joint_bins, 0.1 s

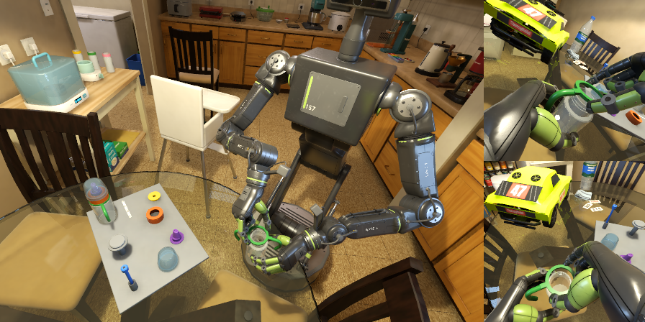R joints 39 14 -51 104 16 -81 87, 510 32 130, 8 52 -85, 95 -30 -10, 36, tips 16 11 124, 15 79 125, 6 45 63, -10 43 56, -22 42 51. L joints 18 34 -48 98 9 -17 103, 503 45 59, 23 -88 -42, -97 -26 0, 54, tips 15 -12 124, 21 -81 125, 4 -81 125, -12 -78 121, -28 -77 109. Torso joints 423. Base. Camera 855 182 693, -65 -42 -64, -60 80 8

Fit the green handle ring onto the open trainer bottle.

127 128 128 127 127 129 128 56 127 128 128 128 128 128 128 128 128 128 128 128 128 128 128 128 128 128 128 128 128 128 105 128 128 128 128 128 128 128 128 128 128 128 128 128 128 128 128 128 128 128
